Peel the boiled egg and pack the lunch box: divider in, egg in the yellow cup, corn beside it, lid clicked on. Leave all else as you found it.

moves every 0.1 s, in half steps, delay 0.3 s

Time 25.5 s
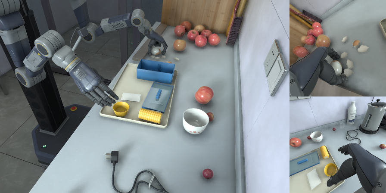C542 R469620393550579535550507414096t515488623i521606624m504606625r487607622l472604602e381631428 L521653518500600500403500477061t515491624i524415625m507415625r490460566l479461559e424630529

L500488500
L498486501
L498482501
L498472501
L498464501
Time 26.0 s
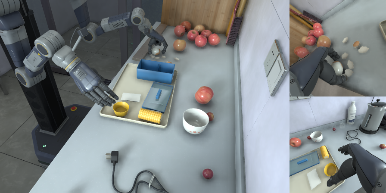C542 R469620393550579535550507414096t515488623i521606624m504606625r487607622l472604602e381631428 L521651518500600500403500477061t515491624i524415625m507415625r490460566l479461559e424629528

L500462500
L500464500
L497478499
hold
hold
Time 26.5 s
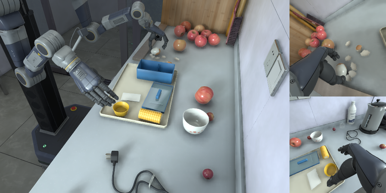C542 R469620393550579535550507414096t515488623i521606624m504606625r487607622l472604602e381631428 L521643518500600500403500477061t515491624i524415625m507415625r490460566l479461559e428628528

hold
L499500503502516499500t500498500i500501500
L498500504500534500500t501489500i500505500m500505500r500500499l500500499
L495502506500554500500t500497500i500504500m500503500r500500501l501500500
L491504508500572500500t500492499i500505500m500504500r499500500
L491504508499582498500t500503500i500501500m500501500r500500501l500500501
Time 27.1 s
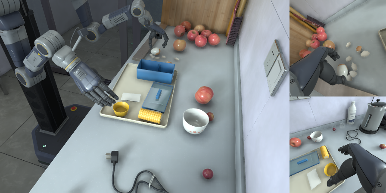C542 R469620393550579535550507414096t515488623i521606624m504606625r487607622l472604602e381631428 L521641518500600500402500482060t515490624i524416625m507415625r490460566l479461559e429628528

L494504509499582498500t500503500i500499500
L494506509500576500500
L495514506500564500500
L495526503499538498500
L496532501t500496500i500504500m500504500
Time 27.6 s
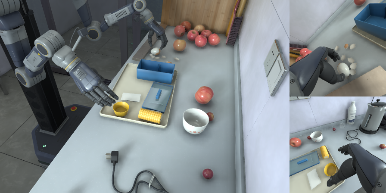C542 R469620393550579535550507414096t515488623i521606624m504606625r487607622l472604602e381631428 L519642520500600500410500545051t515486624i524420625m507419625r490460566l479461560e430628533

L496522498t500495500i500505500m500505500
Lt500495500i500505500m500505500
Lt500496500i500505500m500498500
Lt500497500i500501500m500501500
Lt501487498i499505499m499507498r500500498l500500498
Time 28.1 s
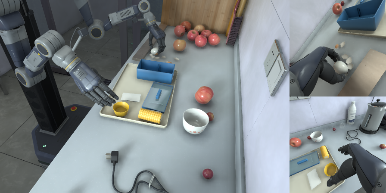C542 R469620393550579535550507414096t515488623i521606624m504606625r487607622l472604602e381631428 L519648521500600499428501569047t515484624i524422625m507422625r490460566l478461560e432627535

Lt501489498i499504499r500500497
Lt500488498i500505500m500509499l501500497
L498500501m500509499r500500497
L498504501l500500498
L498508501t499488498i499504499l500499498
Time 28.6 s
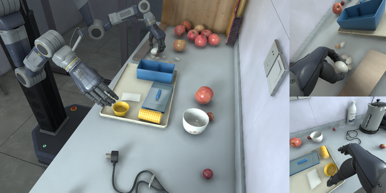C542 R469620393550579535550507414096t515488623i521606624m504606625r487607622l472604602e381631428 L519648520500600500428500569040t516480624i523427625m506423625r490460564l478461558e432627534

L497514502m500508498r499499498
L497518502501500502500l500499498
L497522502r500499498
L497524502r500499497l500499498
L497528502l500499498
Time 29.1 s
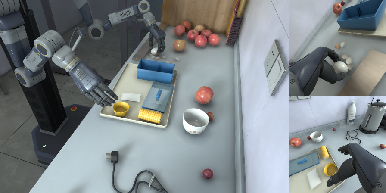C542 R469620393550579535550507414096t515488623i521606624m504606625r487607622l472604602e381631428 L519649520501600499428501569039t515480624i523428625m506424625r490460561l479460555e432627534

L496530501t501490499i500503500m500505499l500500499
Lt501497500i500501500m500502500r500500501l500500501
Lt501501500i500498500m500499501
Lt501502500i500497500m500498500l500500501
Lt501504500i500495500m500496500
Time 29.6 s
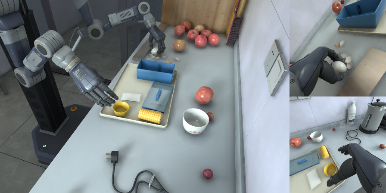C542 R469620393550579535550507414096t515488623i521606624m504606625r487607622l472604602e381631428 L519651521501600500428501569039t514481624i523429625m506425624r490458558l478458552e431627534

Lt500505500i500494500m500494500
Lt500505500i500491500m500493500r500501503l501502503
Lt500504500m500496500r500501505
Lm500499500l500500502
L500498500r500501503l500500502
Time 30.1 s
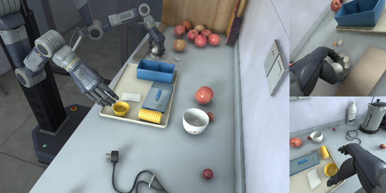C542 R469620393550579535550507414096t515488623i521606624m504606625r487607622l472604602e381632428 L518653521500600500428500569047t515484624i523424625m506421625r490458559l478459554e430628534

Lr500500502
L498496501r500500502
L498492501l500500501
L498488501
L497488499l501500501
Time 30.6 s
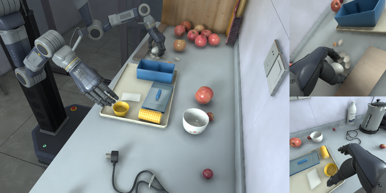C542 R469620393550579535550507414096t515488623i521606624m504606625r487607622l472604602e381631428 L519653521500600500428500569056t515488624i523418625m506417625r490460565l478460558e431627534

L497486499
L499482498
L500472500l500501501
L500464500
L498462501
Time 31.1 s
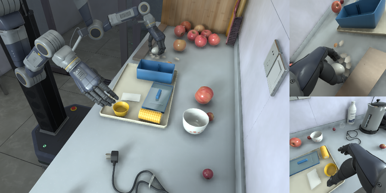C542 R469620393550579535550507414096t515488623i521606624m504606625r487607622l472604602e381631428 L518650521500600500428500569056t515488624i523418625m506417625r490460566l479460559e431627534

L497466499
L497478499
hold
hold
hold
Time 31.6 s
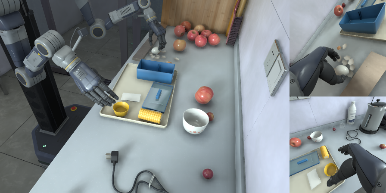C542 R469620393550579535550507414096t515488623i521606624m504606625r487607622l472604602e381631428 L519642521500600500428500569056t515488624i523418625m506417625r490460566l479461560e435626535

L499500503500518500500t500498500i500501500
L500502507500536500500t500490500i500505501m500504500r500500499l500499499
L502504513500556500500t500497500i500503500m500503500r499500500l500499500
L501508516500568500500t500492499i500504500m500504500r500500499l500500499
L501524512500554500500t500502500i500501500m500502500r500500501l501500500
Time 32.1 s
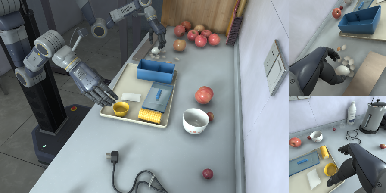C542 R469620393550579535550507414096t515488623i521606624m504606625r487607622l472604602e381631428 L519641521500600500434500576054t515487624i523418625m506418625r490460566l479461560e436625535

L499540506499530498500
L498544504499512498500
L498538501
L499522496
L500506490
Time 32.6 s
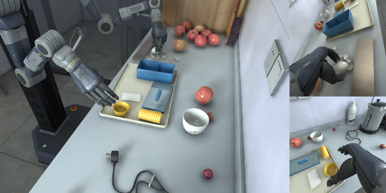C542 R469620393550579535550507414096t515488623i521606624m504606625r487607622l472604602e381631428 L519648524500600500472500596046t515484624i523422625m506422625r490460566l479461559e444620540

L501494487
L501486487
L503482486
L502482482
L504482478
